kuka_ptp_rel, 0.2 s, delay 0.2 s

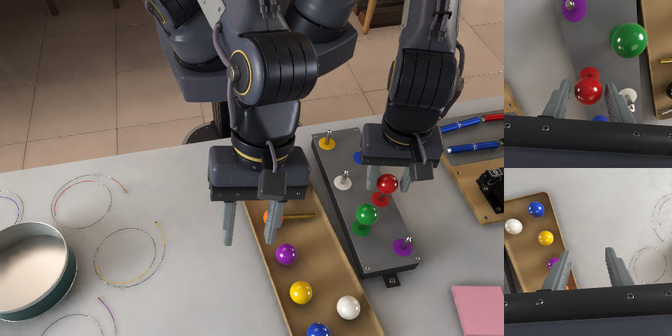R joints -18 40 -21 65 -22 63 21, 630 -260 183, 25 -22 -94, -25 -96 16, 45. L joints -20 57 9 62 -30 72 9, 579 11 85, 4 5 -100, -46 -88 -6, 45. Torso joints 428. Camera 870 -350 664, -56 22 -80, 37 93 0

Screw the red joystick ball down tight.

L: PTP_REL {A1 -2.49, A2 -0.30, A3 -5.02, A4 0.53, A5 4.24, A6 -1.29, A7 21.63}
